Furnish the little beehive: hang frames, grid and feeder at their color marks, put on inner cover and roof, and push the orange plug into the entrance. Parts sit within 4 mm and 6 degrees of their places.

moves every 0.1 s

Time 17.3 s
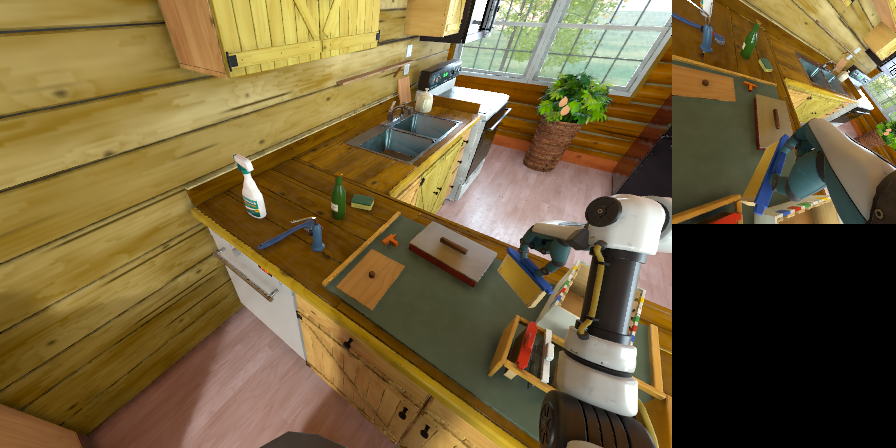C541 R607609343500600500483500599019t515523624i515570626m506545563r490542556l478542551e580608266 E519540

E452500
E419500
E389500
E371500
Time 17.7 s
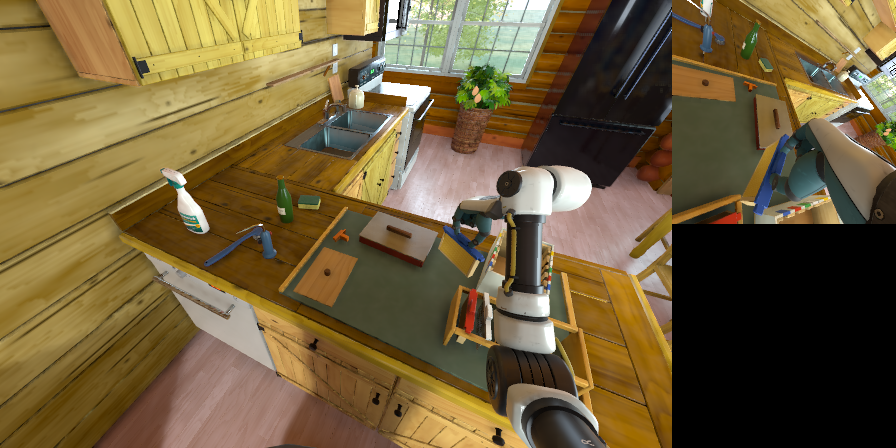C542 R570609369500600500455500589019t515523624i515570626m506545563r490542556l478542551e566608288 E503540

E365500
E374500
E397500
E431500
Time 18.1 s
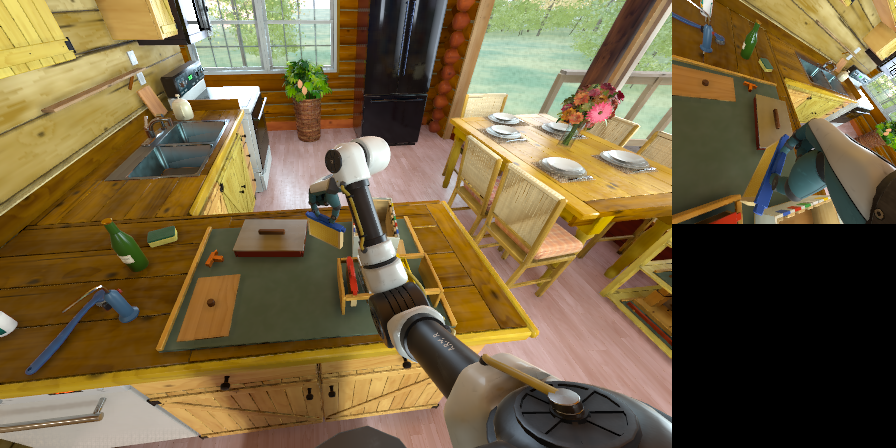C542 R486609386500600500415500553019t515523624i515570626m506545563r490542556l478542551e525608315 E471540

hold
hold
hold
hold
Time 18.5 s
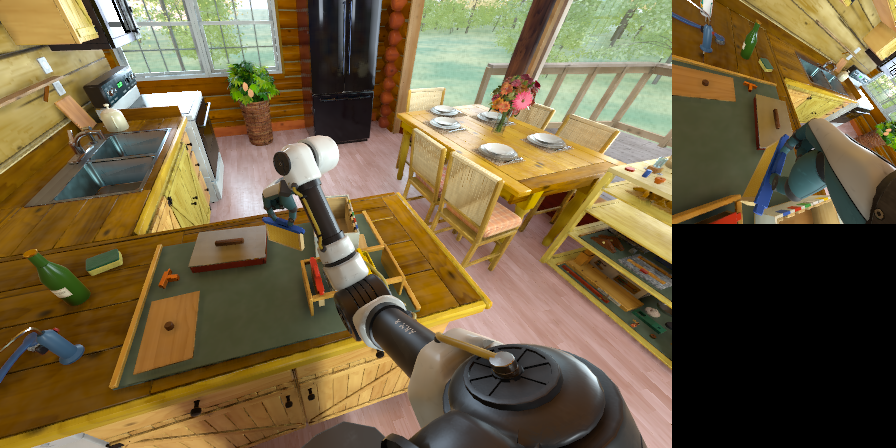C542 R467609384500600500409500542019t515523624i515570626m506545563r490542556l478542551e514608317 E464540

hold
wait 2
R504497501500498500500
R510496505500495500500
R521495512500491500500
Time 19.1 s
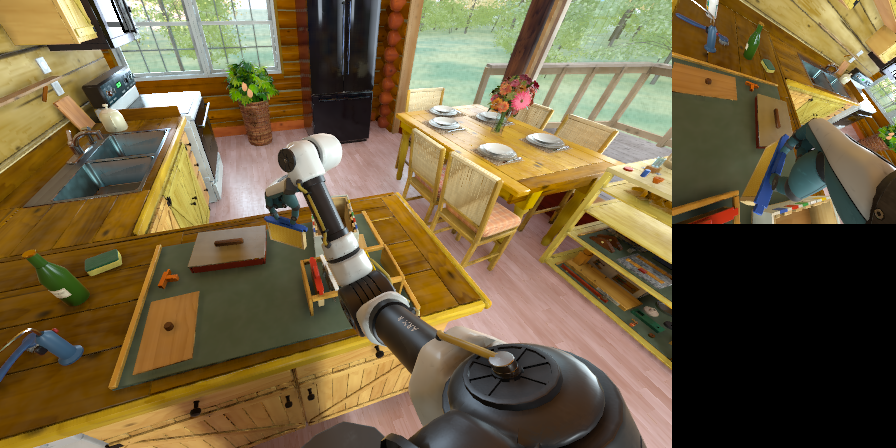C542 R469608385500600500407500538019t515523624i515570626m506545563r490542556l478542551e516607319 E464540

R530495518500487500500
R538494523501484500500
R541493526501481501500t500512497r500501499
R543493527500480500500
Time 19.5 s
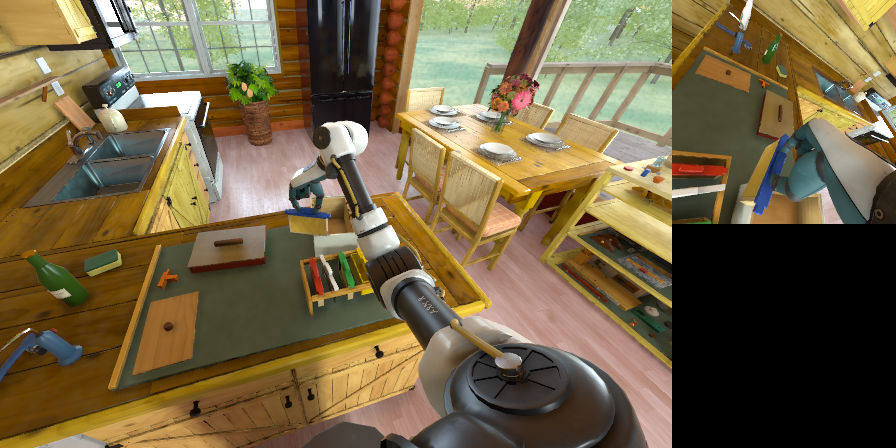C542 R485607395500600500401500514019t515523624i515570626m506545563r490542556l478542551e528599327 E464540

R544493526500481500500
R539497524500483500500
R533502520501485500500
R521506511501490500500
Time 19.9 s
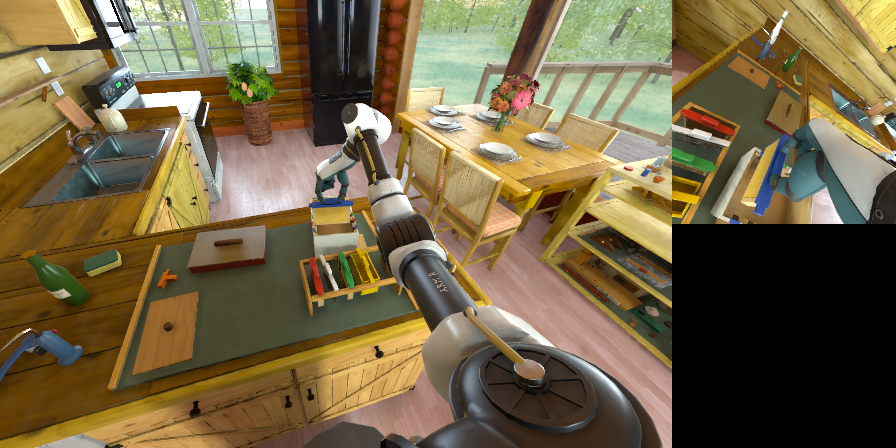C542 R501608404499600500400499491019t515523624i515570626m506545563r490543556l478542551e532584334 E464540

R510507503501495500500
R503505499
R501501499
R500500498
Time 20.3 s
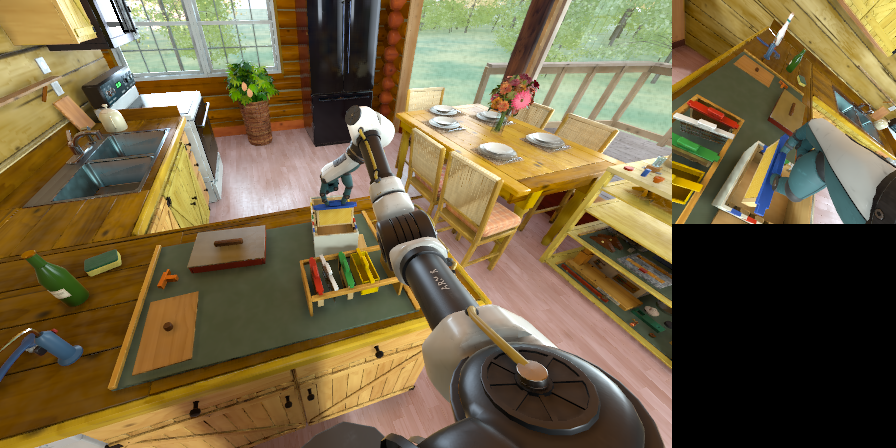C542 R502610405499600500401499489019t514523624i515570626m506545563r490543556l478542551e532582335 E464540

hold
hold
hold
hold
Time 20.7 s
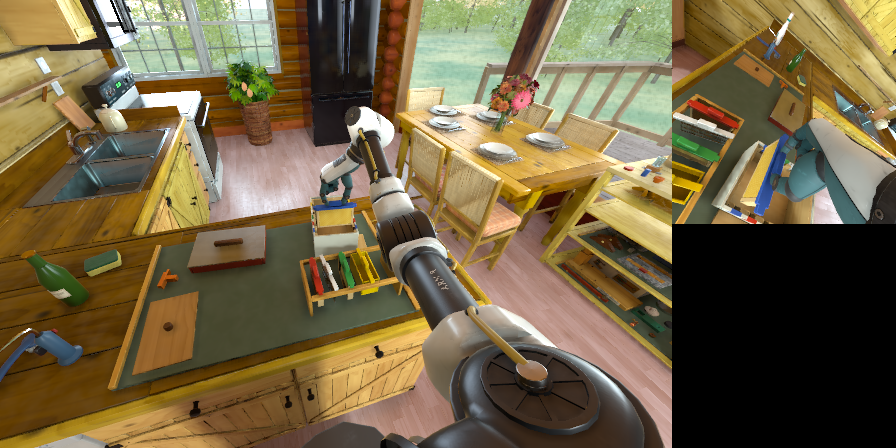C542 R502610405499600501401499489019t514523624i515570626m506545563r490543556l478542551e532582335 E464540

hold
hold
hold
R500499497
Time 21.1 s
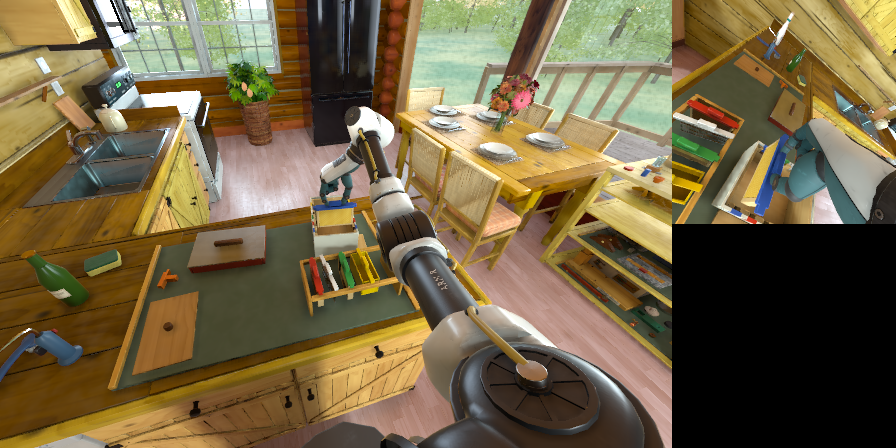C542 R502610405499600501401499489019t514523624i515570626m506545563r490543556l478542551e532583335 E464540

R500502497
R500503498500501500500
R500502498
R500500498
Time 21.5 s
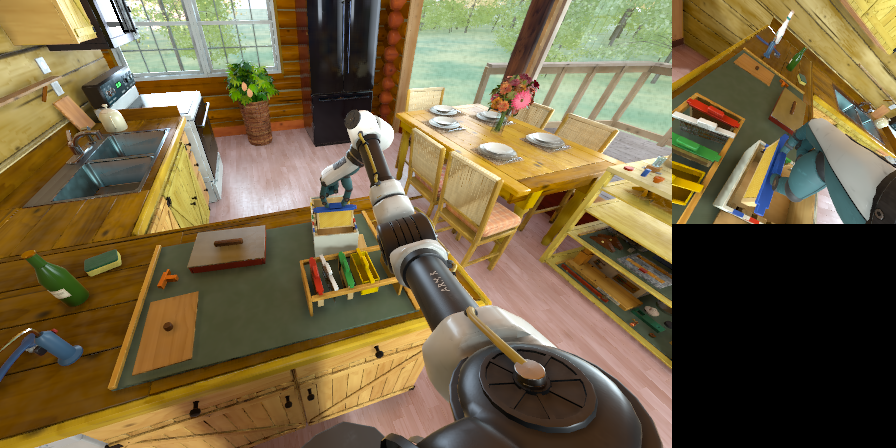C542 R502612405499600500401499490019t514523624i515570626m506545563r490543556l478542551e533584334 E464540

hold
hold
hold
hold
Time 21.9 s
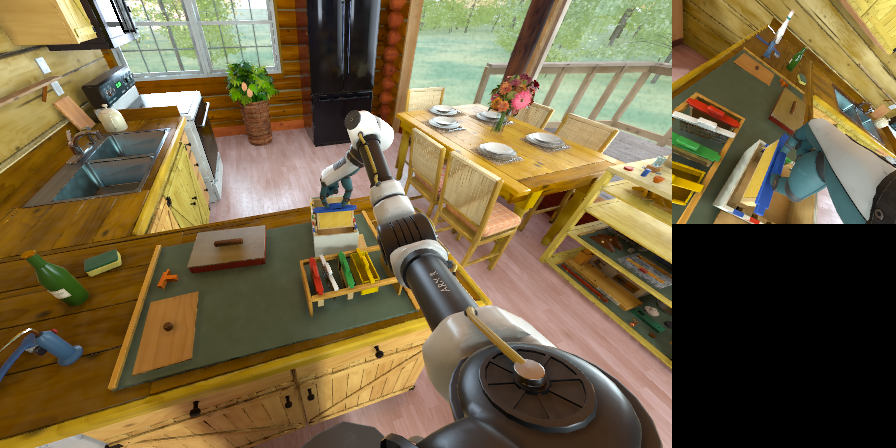C542 R502612405499600500401499490019t514523624i515570626m506545563r490543556l478542551e533584334 E464540

R500502499500501500500
R500508499
R500517498500501500500
R499524498
